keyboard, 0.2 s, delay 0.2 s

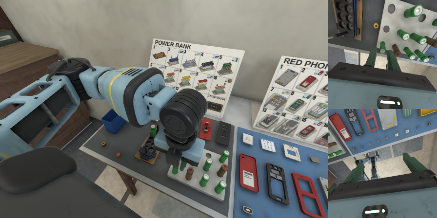R 388 231 -19, 0 100 0, 88 0 -47, 110. L 35 381 176, -1 100 0, 91 1 -41, 30. Base. Head 28 43. Camera 459, 0 68 73, 100 0 0

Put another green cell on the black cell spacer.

-
